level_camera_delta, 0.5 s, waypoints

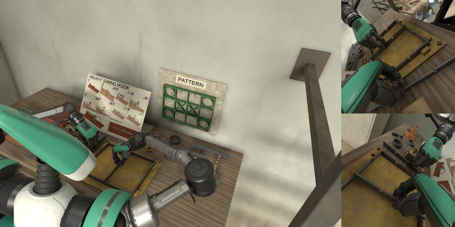R -189 817 736, -7 100 -2, -92 -5 40, 0, tips 15 41 124, 24 55 126, 6 55 125, -10 41 58, -20 38 54. L -365 821 835, 0 100 0, -87 0 49, 9, tips 15 -37 123, 23 -62 125, 6 -59 124, -10 -40 65, -21 -39 59. Base. Camera 851, 4 57 82, 100 -6 0

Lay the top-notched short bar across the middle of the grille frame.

R499509500500500500501t503526488i497487495m500488493r500500499l501500500 L499509500500499500507t499505501i501499501m500497502r500500501l500500501
